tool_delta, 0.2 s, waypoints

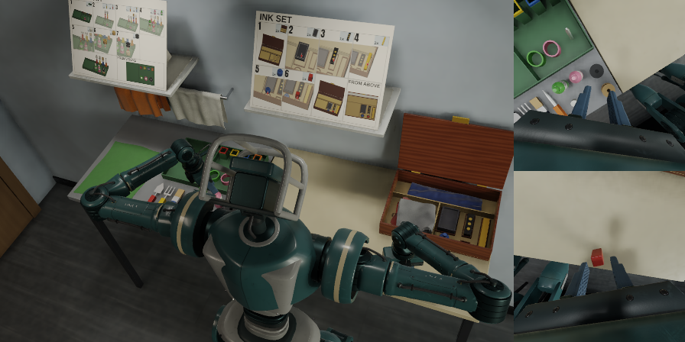R 232 1445 794, 0 100 0, 100 0 0, 40. L -354 1331 1114, 25 97 4, 37 -5 -93, 31. Base. Camera 1512, -11 75 65, 99 15 0

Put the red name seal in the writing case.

R499499515500500502497 L500500501500500500500 B500500500
